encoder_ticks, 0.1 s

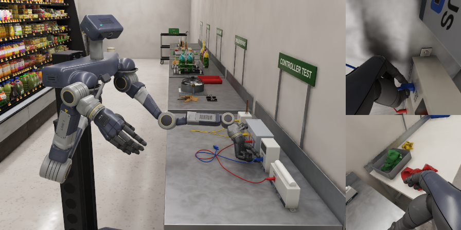R joints 89 56 -24 114 70 -102 64, 382 -446 317, 58 52 -63, 59 -80 -10, 96, tips 15 -12 123, 21 106 124, 4 106 125, -13 107 122, -28 104 102. L joints -8 56 26 36 18 -60 129, 772 100 46, 80 -59 -10, 14 2 99, 0, tips 13 -37 124, 16 -57 126, 7 -45 63, -10 -43 56, -22 -42 51. Torso joints 568. Base. Camera 743 -1393 706, -24 92 -30, 97 25 1
3059,2690,1776,3344,2849,890,2778,96,15,-12,123,21,106,124,4,106,125,-13,107,122,-28,104,102,1960,2688,2342,2455,2252,1367,3514,0,13,-37,124,16,-57,126,7,-45,63,-10,-43,56,-22,-42,51,568,0,0,2048

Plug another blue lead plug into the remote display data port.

3057,2690,1774,3344,2847,891,2778,96,15,-12,123,21,106,124,4,106,125,-13,107,122,-28,104,102,1966,2703,2341,2433,2253,1383,3511,0,20,-70,106,24,-18,103,7,-45,63,-10,-43,55,-21,-41,51,569,0,0,2048
